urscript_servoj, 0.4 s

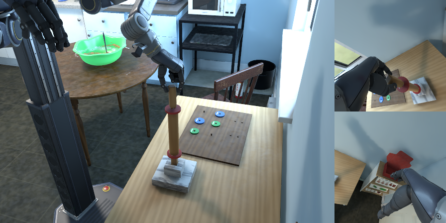R joints 53 101 -31 79 71 -115 18, 486 -341 719, 0 0 -100, 100 0 0, 96, tips 15 -12 123, 21 106 124, 4 106 125, -13 107 122, -28 104 102. L joints 12 106 -108 87 70 -79 103, 550 44 420, 0 0 -100, -91 -40 0, 12, tips 16 -28 125, 15 -68 125, 6 -43 74, -10 -40 66, -22 -39 60. Torso joints 831. Base. Camera 1034 -708 933, -46 69 -56, 84 54 -4
servoj([0.9315, 1.7565, -0.5478, 1.3818, 1.2435, -2.0119, 0.3168]) # right
rq_move(0) # right
set_thumb([0.015, -0.012, 0.123]) # right
set_index([0.021, 0.106, 0.124]) # right
set_middle([0.004, 0.106, 0.125]) # right
set_ring([-0.013, 0.107, 0.122]) # right
set_little([-0.028, 0.104, 0.102]) # right
servoj([0.2120, 1.8468, -1.8850, 1.5241, 1.2156, -1.3818, 1.8013]) # left
rq_move(223) # left
set_thumb([0.016, -0.028, 0.125]) # left
set_index([0.015, -0.068, 0.125]) # left
set_middle([0.006, -0.043, 0.074]) # left
set_ring([-0.010, -0.040, 0.066]) # left
set_little([-0.022, -0.039, 0.060]) # left
set_torso([0.831])
set_base([0.000, 0.000, 0.0000])

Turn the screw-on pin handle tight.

servoj([0.9333, 1.7515, -0.5496, 1.3829, 1.2417, -2.0087, 0.3139]) # right
servoj([0.4892, 1.8392, -1.8527, 1.6319, 1.2985, -0.8281, 0.9558]) # left
rq_move(255) # left
set_thumb([0.016, -0.043, 0.120]) # left
set_index([0.017, -0.053, 0.121]) # left
set_middle([0.006, -0.043, 0.071]) # left
set_ring([-0.010, -0.040, 0.063]) # left
set_little([-0.021, -0.039, 0.057]) # left
set_torso([0.833])
set_base([0.000, 0.000, -0.0001])
